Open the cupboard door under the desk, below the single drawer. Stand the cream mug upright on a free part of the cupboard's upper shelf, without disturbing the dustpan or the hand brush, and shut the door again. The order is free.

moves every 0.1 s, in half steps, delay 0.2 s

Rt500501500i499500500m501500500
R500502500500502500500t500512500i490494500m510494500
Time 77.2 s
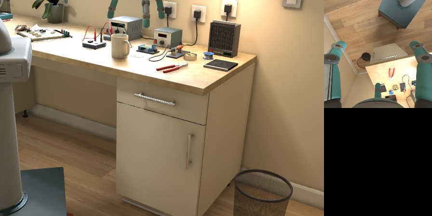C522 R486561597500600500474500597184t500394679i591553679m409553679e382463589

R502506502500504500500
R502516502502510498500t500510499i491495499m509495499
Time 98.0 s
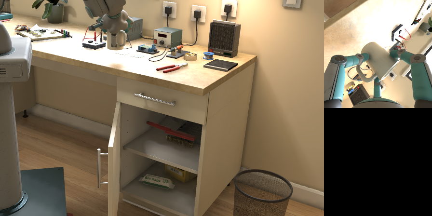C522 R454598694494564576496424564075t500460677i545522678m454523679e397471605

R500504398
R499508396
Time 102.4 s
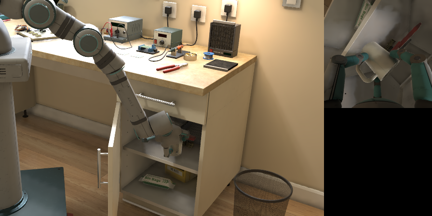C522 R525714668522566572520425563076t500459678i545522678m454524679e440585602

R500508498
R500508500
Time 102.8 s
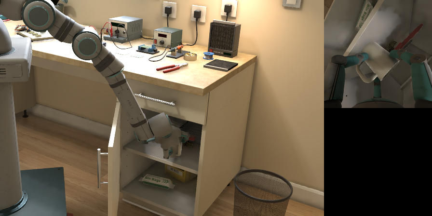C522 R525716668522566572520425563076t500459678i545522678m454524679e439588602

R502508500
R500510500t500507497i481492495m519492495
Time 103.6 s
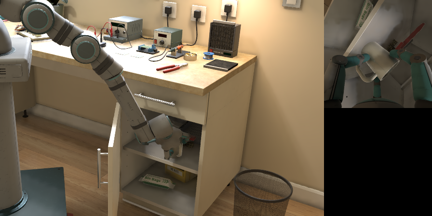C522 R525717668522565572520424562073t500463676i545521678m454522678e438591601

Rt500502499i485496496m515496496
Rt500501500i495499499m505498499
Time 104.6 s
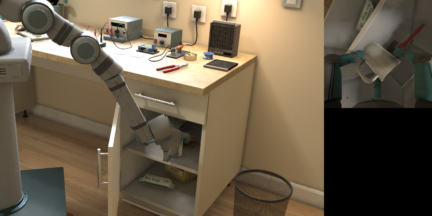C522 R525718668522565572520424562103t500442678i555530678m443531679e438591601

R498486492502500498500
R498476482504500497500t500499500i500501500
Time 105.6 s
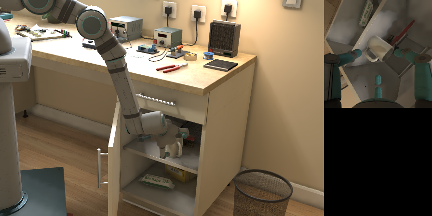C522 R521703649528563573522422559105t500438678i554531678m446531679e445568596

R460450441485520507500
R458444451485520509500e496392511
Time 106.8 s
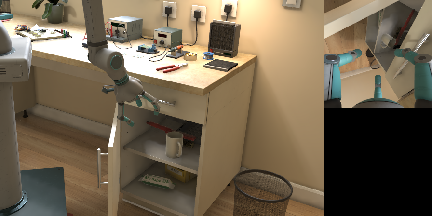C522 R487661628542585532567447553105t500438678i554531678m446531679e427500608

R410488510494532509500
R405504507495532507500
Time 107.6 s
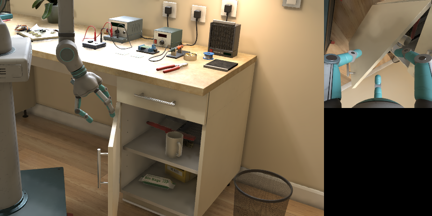C522 R448665627548587509585451518105t500438678i554531678m446531679e407496631

R469590478505504483500
R484580483504500487500
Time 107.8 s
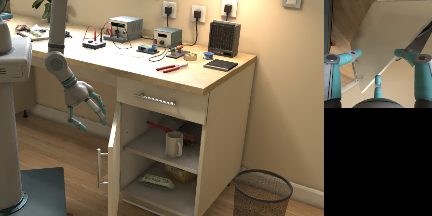C522 R442674625554584508583446514105t500438678i554531678m446531679e405508641

R498564490502498491500
R505544495
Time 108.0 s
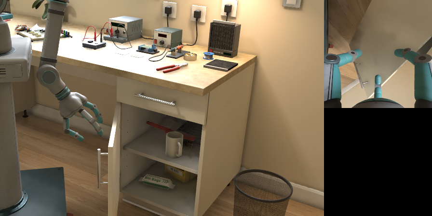C522 R440684622559580508579440512105t500438678i554531678m446531679e403523648

R505526497500500500500
hold
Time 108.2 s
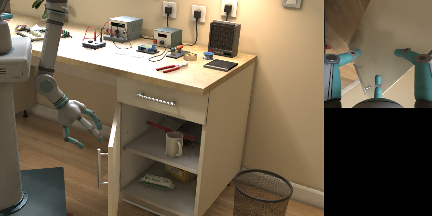C522 R440690621561579509578438512105t500438678i554531678m446531679e403533650

hold
R504498499500498500500
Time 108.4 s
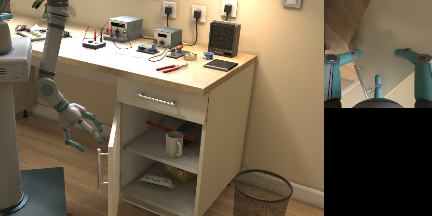C522 R440692621561578509578438512105t500438678i554531678m446531679e404537650

R511500496500494502500
R521500494500490502500
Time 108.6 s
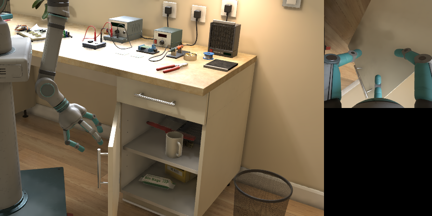C522 R440692621561579509578438512105t500438678i554531678m446531679e404537650

R531498492500486500500
R543498491500480500500
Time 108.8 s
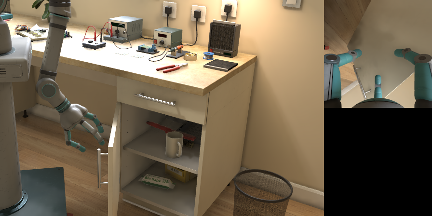C522 R442692621560579511578439514105t500438678i554531678m446531679e406537649

R553500491500478500500
R560500492502476498500
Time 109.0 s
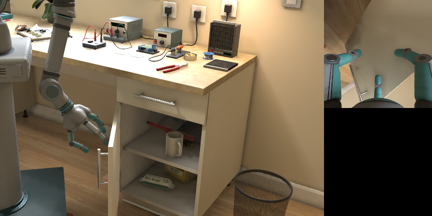C522 R446692620559579514577439519105t500438678i554531678m446531679e411536645

R565502497502476498500t500500501
R565504499502478498500
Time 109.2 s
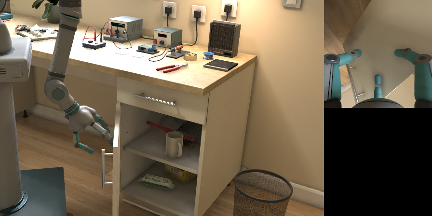C522 R452692619558579519575439525104t500438678i554531678m447530678e419535637

R570504504503478495500
R571504508503478495500
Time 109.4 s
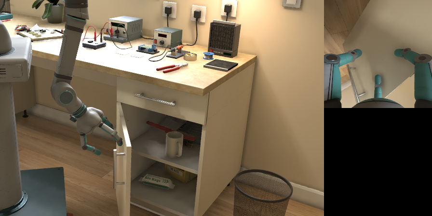C522 R459693619557578525572438532104t500438679i554531678m446531679e425534629

R570506512503478495500
R568506515503480495500
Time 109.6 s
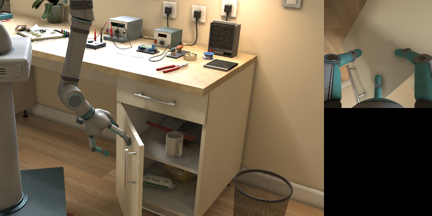C522 R467693620556577531568436537104t500438679i554531678m446531679e430534621

R569504519503480495500
R568504525505480495500
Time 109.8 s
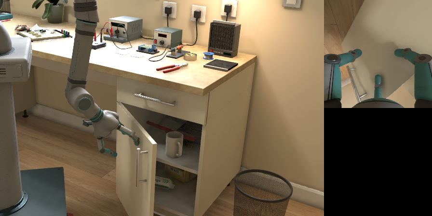C522 R474694622555576536563435542104t500438679i554531678m446531679e434535615

R565506528505480495500
R559504529503480495500
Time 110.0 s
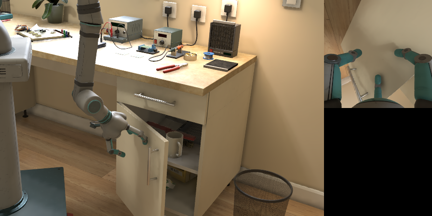C522 R482695624553574541559433545104t500438679i554531678m446531679e436536611

R553504530504480497500
R547504529504484497500
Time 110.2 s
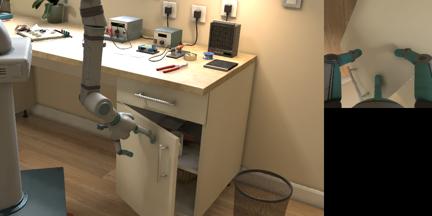C522 R489695628551572546554431548104t500438679i554531678m446531679e438538608

R540504527504486497500
R534502526504488497500
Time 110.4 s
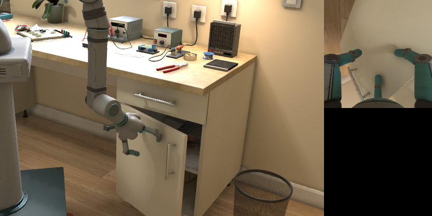C522 R494696631548571551549430551104t500438679i554531678m446531679e440539606

R529502525504488497500
R525502523502488498500
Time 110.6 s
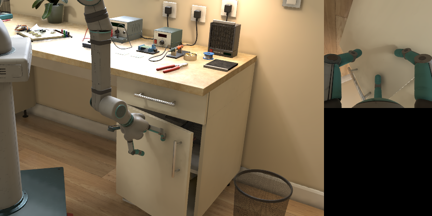C522 R499696634547570554546429553104t500438679i554531678m446531679e441541605

R522502520502490498500
R518502517502490500500
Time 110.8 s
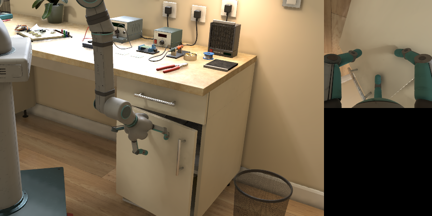C522 R501697637545569557543428554104t500438679i554531678m446531679e441543604

R515502513502490500500
R515500513502492500500
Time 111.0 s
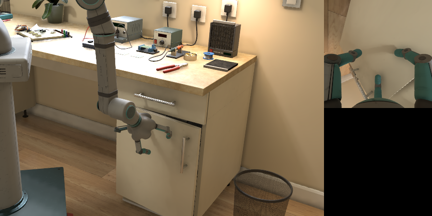C522 R503697640543569559541427555104t500438679i554531678m446531679e442545604

R513502514502492500500
R513500514502492498500
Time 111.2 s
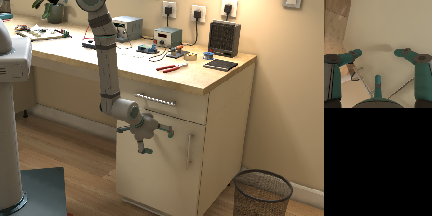C522 R505697641541568561538427556104t500438679i554531678m446531679e443546603

R511502512502492500500
R510498510502494500500
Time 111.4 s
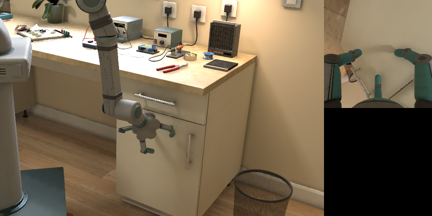C522 R507697643539568562536426557104t500438679i554531678m446531679e443547602

R507500507500496500500
R503502504500498500500
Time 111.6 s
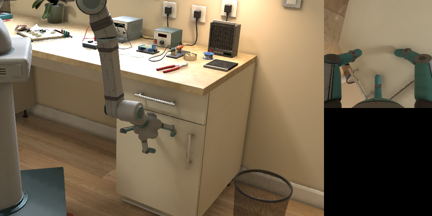C522 R508697644538567564534426558104t500438679i554531678m446531679e443548602

hold
hold
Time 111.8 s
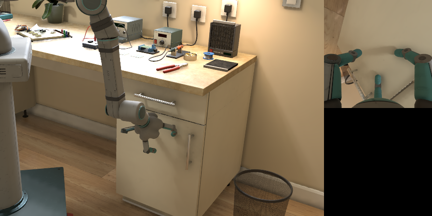C522 R508697645537567564534426558104t500438679i554531678m446531679e444549601

hold
hold
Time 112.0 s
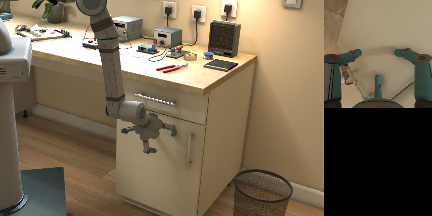C522 R508698645537567564534426558104t500438679i554531678m446531679e444549601

R497492495
R491486485498500500500t500494499i505503500m495503500
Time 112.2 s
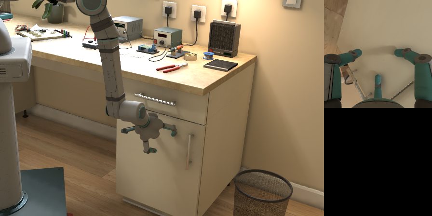C522 R508697645537567564534426558104t500438679i554531678m446531679e444549601

R482476471496500503500t500482499i515509500m485509500
R473466456495500503500t500484500
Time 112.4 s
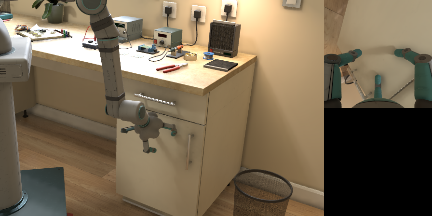C522 R508696644537567564534426558105t500438679i554531678m446531679e444548601

R468452443493498504500i509505500
R465446436493498506500
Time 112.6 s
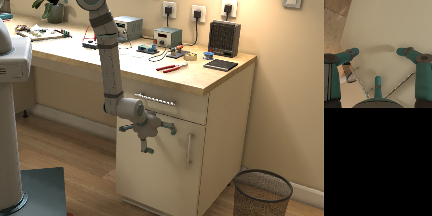C522 R506694640536569563535427559127t500426679i563537679m437536679e444545600

R465450440493500506500t500499500
R470460451495500505500
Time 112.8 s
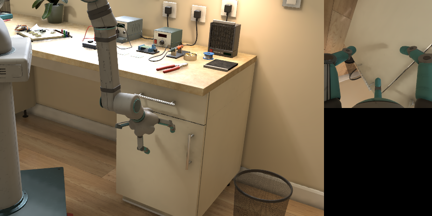C522 R502688634535571561535429562138t500421679i568540679m432539679e443537596

R481472465496498503500
R487482478496498503500
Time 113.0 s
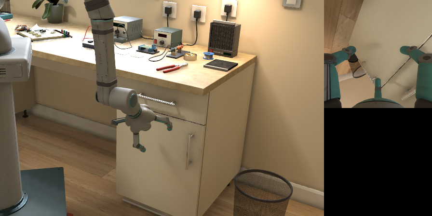C522 R498683627534573559536432563139t500421679i569540679m432540679e442530592

hold
hold
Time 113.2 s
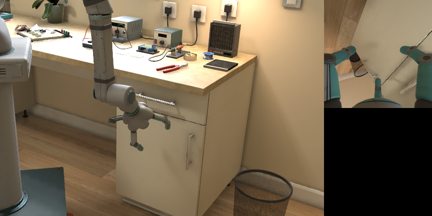C522 R496681624533574558537433564139t500420679i569540679m432540679e441525589

R500500500500500500500
hold
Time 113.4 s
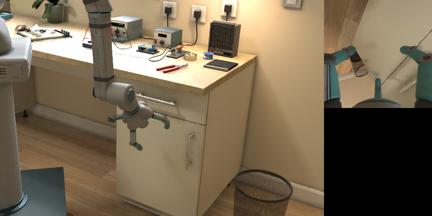C522 R496680623533574558537433565139t500420679i569540679m432540679e441524589

hold
hold
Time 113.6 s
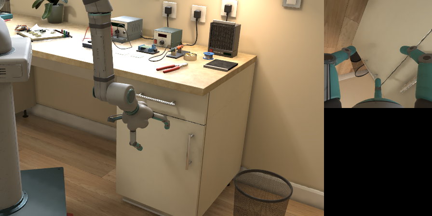C522 R496680623533574558537433565139t500420679i569540679m432540679e441524589

hold
hold
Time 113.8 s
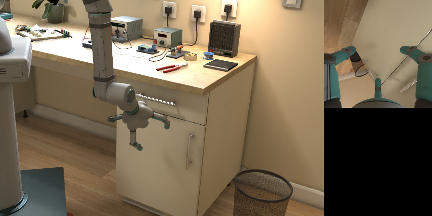C522 R496680623533574558537433565139t500420679i569540679m432540679e441524589

hold
hold
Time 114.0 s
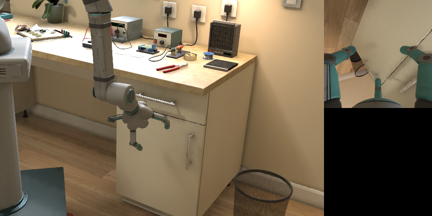C522 R496680623533574558537433565139t500420679i569540679m432540679e441524589

hold
hold
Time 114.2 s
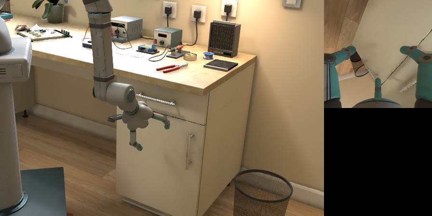C522 R496680623533574558537433565139t500420679i569540679m432540679e441524589

hold
hold
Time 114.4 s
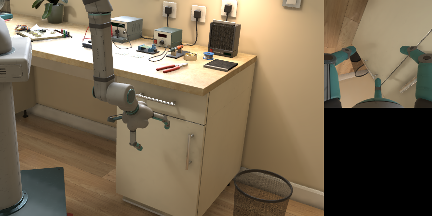C522 R496680623533574558537433565139t500420679i569540679m432540679e441524589

hold
hold
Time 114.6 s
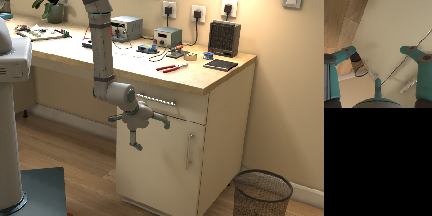C522 R496680623533574558537433565139t500420679i569540679m432540679e441524589

hold
hold
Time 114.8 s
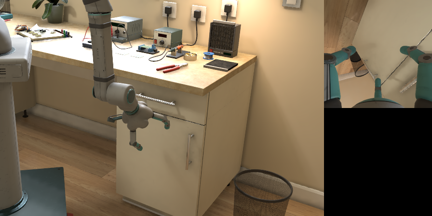C522 R496680623533574558537433565139t500420679i569540679m432540679e441524589

done
